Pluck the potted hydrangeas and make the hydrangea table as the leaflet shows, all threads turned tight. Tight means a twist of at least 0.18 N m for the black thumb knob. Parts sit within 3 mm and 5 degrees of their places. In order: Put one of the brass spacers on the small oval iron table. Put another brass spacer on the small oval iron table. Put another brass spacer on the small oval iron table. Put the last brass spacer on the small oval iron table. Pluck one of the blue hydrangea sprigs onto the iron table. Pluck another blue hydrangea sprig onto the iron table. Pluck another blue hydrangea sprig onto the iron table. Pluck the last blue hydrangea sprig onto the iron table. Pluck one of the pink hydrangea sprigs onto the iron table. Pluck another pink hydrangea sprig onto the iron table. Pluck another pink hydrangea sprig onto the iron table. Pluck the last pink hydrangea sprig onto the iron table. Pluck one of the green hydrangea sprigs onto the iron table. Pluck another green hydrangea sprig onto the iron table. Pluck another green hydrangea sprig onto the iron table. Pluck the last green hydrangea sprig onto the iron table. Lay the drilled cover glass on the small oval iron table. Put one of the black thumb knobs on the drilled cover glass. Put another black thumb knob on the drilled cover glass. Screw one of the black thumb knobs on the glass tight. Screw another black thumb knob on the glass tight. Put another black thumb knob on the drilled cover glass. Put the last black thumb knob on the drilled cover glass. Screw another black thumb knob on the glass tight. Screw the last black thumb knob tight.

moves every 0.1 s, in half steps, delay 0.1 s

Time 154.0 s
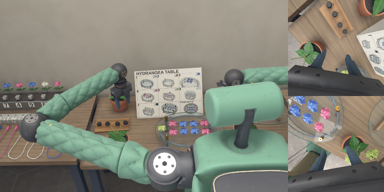C537 R596739519500600501572500569060e721683500 L456740551500600500574500568060e380684450

R575486486e554508439
R545490492e530504464
R520494496
hold
hold
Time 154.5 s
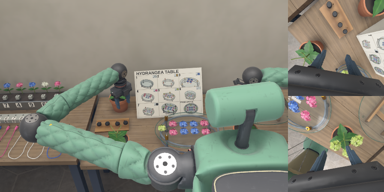C537 R613736516500600501572500569060e735684485 L456740551500600500574500568060e380684450

hold
R501516496
R501534496
R502542498
R502540498
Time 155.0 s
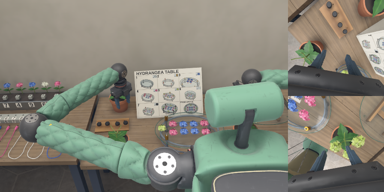C537 R612740516500600500572500569060e735686486 L456740551500600500574500567060e380684450

R502534498
R502524498
R502510498
hold
hold
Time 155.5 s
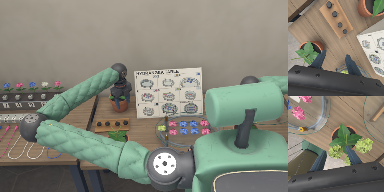C537 R612748516500600500572499569060e735690486 L456740551500600500574500568060e380684450

R502498498500498500497
hold
hold
R502496498500500500497
hold
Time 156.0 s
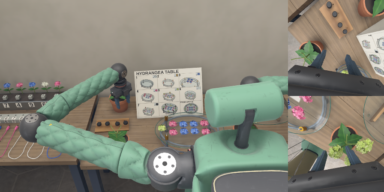C537 R612748516500600500572499570054e735690486 L456740551500600500574500568060e380684450

R502498498500502500497
Re497496505
R502498500500500502497
hold
R504500497500500500497
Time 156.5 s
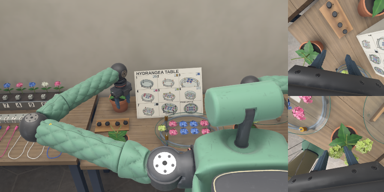C537 R612748516500600500572500569048e735689486 L456740551500600500574500568060e380683450

hold
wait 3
R502490498 Le504508509
R500482498
R491468506
R476462515
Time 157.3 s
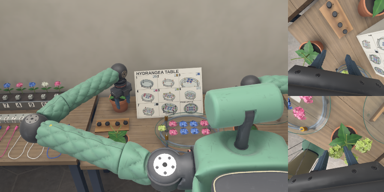C537 R612747516500600500572500569047e735690486 L456740551500600500574500568060e380685450

R449482530
R423502545e422498584
R410518553500502500500e411502590
R410526553e413504581
R414530551
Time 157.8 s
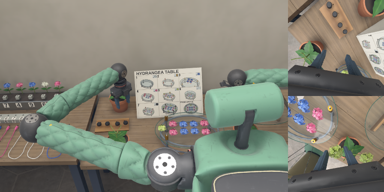C537 R596744526501600500572500569047e720687502 L456740551500600500574500568060e380684450

R417528548
R416530550
R416532552
R416530550500502502500e408522554
R414532551e406516550
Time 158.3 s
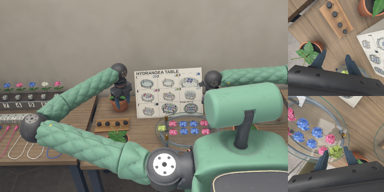C537 R572753541501600500573500569047e696691520 L456740551500600500574500567060e380684450

R416530550e406518544
R420528550e410526539 Le504500511
R434522541502502500500
R454514527
R478510512
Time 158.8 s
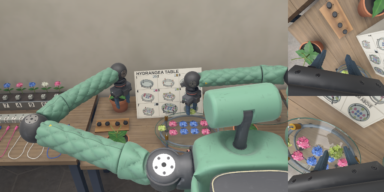C537 R550761555501600499574500568047e673694531 L456739551500600500574500568060e380684450

R495498505
hold
hold
R502512498
R502526498
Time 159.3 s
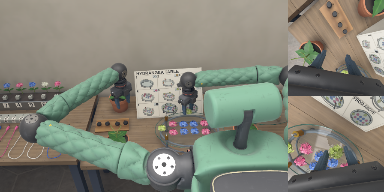C537 R546763557501600500574500567047e670696532 L456740551500600500574500568060e380684450

R502530498
R502528498
R502522498
R502514500
hold
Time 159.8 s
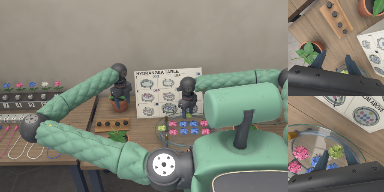C537 R546771557501600500574500567047e669700532 L456740551500600500574500568060e380684450

hold
hold
R502498498500500502509
hold
hold
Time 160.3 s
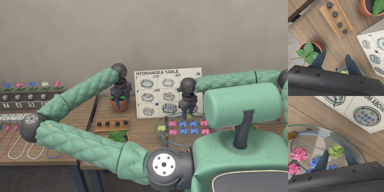C537 R546772557500600500574500567047e669701532 L456740551500600500574500568060e380684450

hold
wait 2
R504480497
R504454497
R519432492
R546420483
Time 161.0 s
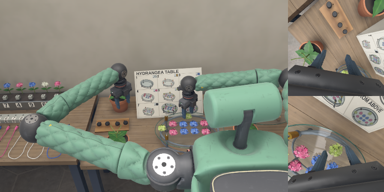C537 R546767557500600500574500567056e670699532 L456740551500600500574500568060e380684450

R571424477500498500504e558460475
R588438471
R600454467
R602466467
R606470466
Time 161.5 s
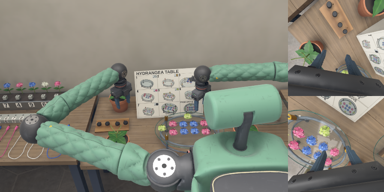C537 R565750550500600500573500568060e689689523 L456740551500600500574500568060e380685450

R603472465e587492445
R603474465500498498500e585492442
R607476464e584500436
R607478464e581504430
R606476466e581502424
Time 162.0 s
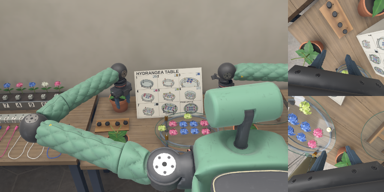C537 R594743541500600501573499569060e715687506 L456740551500600500574500568060e380684450

R604476467e577502421
R606474466498498500500e574504415
R596476468e563508421
R573482474e542504441
R546488485
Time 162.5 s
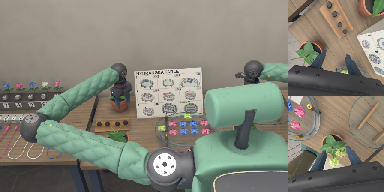C537 R622737532500600500572500570060e737687482 L456740551500600500574500568060e380684450

hold
R504498497
hold
hold
R501516496
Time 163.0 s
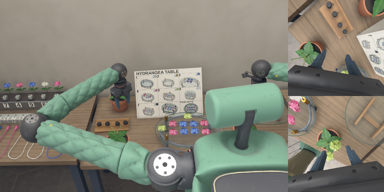C537 R627736531500600500572500569060e741687476 L456740551500600500574500568060e380684450

R501534496
R502542498
R502542500
R502532498502500500500
R502522498
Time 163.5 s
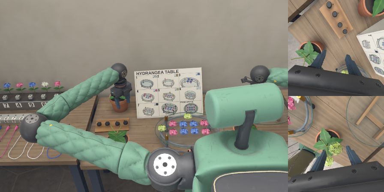C537 R627744531500600500572500569060e741691477 L456740551500600500574500568060e380684450

R502512498
hold
hold
R502496498500500500497
R502498498500500500496
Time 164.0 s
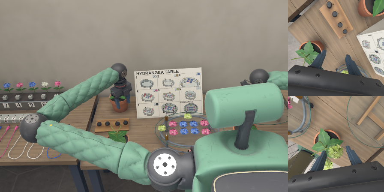C537 R627748530500600500572500570060e741693477 L456740551500600500574500568060e380684450

hold
R502498498500500500497
hold
R502496498500500500497
hold
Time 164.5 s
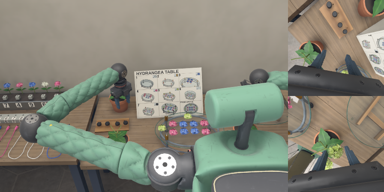C537 R627748530500600500572500570053e741693477 L456740551500600500574500568060e380684450

R502498500500500500497
hold
R502498498500500502497
hold
hold
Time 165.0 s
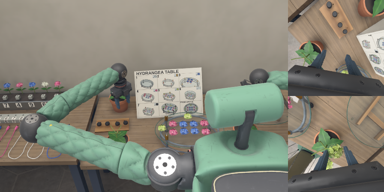C537 R627748530500600500572500570047e741693477 L456740551500600500574500568060e380684450

hold
R502498498500500500500
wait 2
R502490500
R502478498
R500460498e493480507
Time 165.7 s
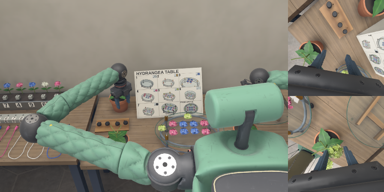C537 R627747531500600500572500570047e741693477 L456740551500600500574500568060e380684450

R491444496
R457452486
R420470476
R403496471e436486581
R399518470500502500500e428492585
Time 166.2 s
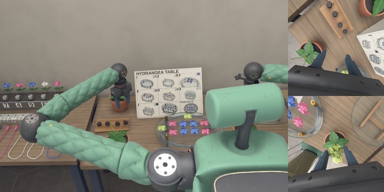C537 R615736527500600500572500570047e736687484 L456740551500600500574500568060e380684450

R401530470e426500583
R403532469
R403536469
R403538469
R401538470e402514575
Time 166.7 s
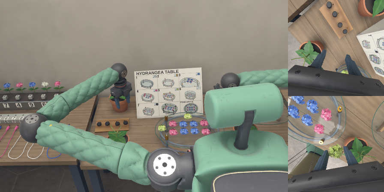C537 R587746520501600500572499569047e715686506 L456740551500600500574500568060e380684450

R403536469500502502500
R403534471
R403536469
R407536470e390524553
R409536470e391524547
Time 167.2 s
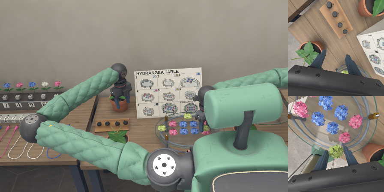C537 R560757512500600500573500568047e687691525 L456740551500600500574500568060e380685450

R422528476e407522536
R443520480
R472510491500502500500
hold
R504496497500500502500
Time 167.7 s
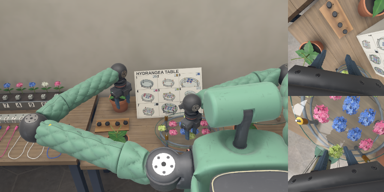C537 R544763508501600500574499568047e666694533 L456740551500600500574500568060e380684450

hold
R502500498
R500520498
R502540498
R502538500
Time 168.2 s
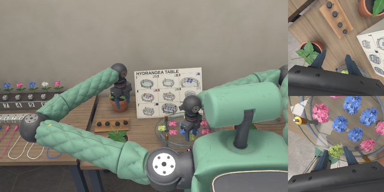C537 R544766507500600500573500568047e666696533 L456740551500600500574500568060e380684450

R502528500
R502514498
hold
hold
R502498498500500500509
hold
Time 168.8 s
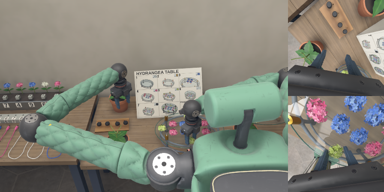C537 R544772508500600500574500568047e666700533 L456740551500600500574500568060e380684450

hold
hold
R502482498
R504454497
R518432501
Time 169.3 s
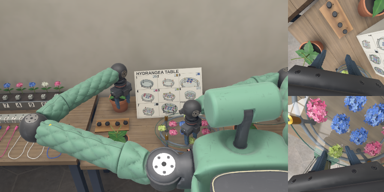C537 R544770508500600500574500568056e666700533 L456740551500600500574500568060e380684450

R545420502
R572424505500500500504e574456470
R591438508e596468460
R601454508500498500500e601482451
R603464509e606492446
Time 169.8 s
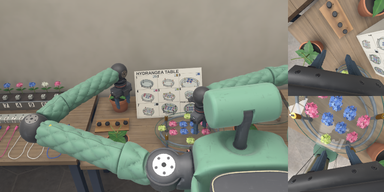C537 R558752509500600500574500568060e683688526 L456740551500600500574500568060e380684450

R603470509e605498440
R606474511e605498432
R606478511e600502426
R610474510e597502419
R605474509500498498500e591500418
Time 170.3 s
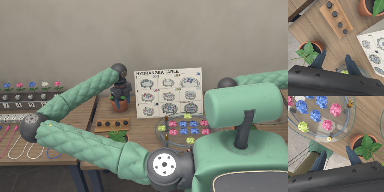C537 R587745512500600500573500569060e713686508 L456740551500600500574500568060e380684450

R607476509e586504413
R605476509e583506409
R608476510
R593478509
R574482507
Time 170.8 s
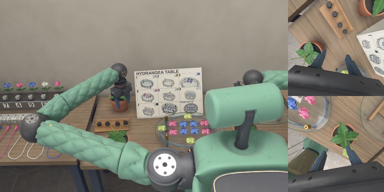C537 R616738515500600500572500569060e738687481 L456740551500600500574500568060e380684450

R547488503500498500500
R518494501
hold
R500498498
hold
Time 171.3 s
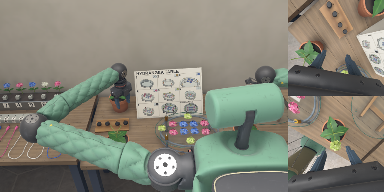C537 R627736516500600500572500570060e745689471 L456740551500600500574500568060e380684450

R502508498
R500524498
R500538498e494510509
R500542498
R502538498
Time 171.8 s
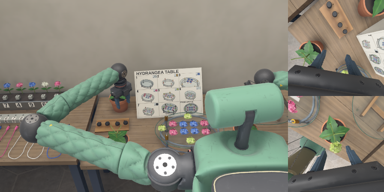C537 R627741516500600500572500570060e744690471 L456740551500600500574500568060e380684450

R502530498
R502516498
hold
hold
R502498498500502500497
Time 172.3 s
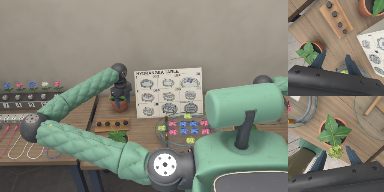C537 R627748516500600500572500570060e745693471 L456740551500600500574500568060e380684450

hold
R502498500500500500497
hold
R502498498500500500497
hold
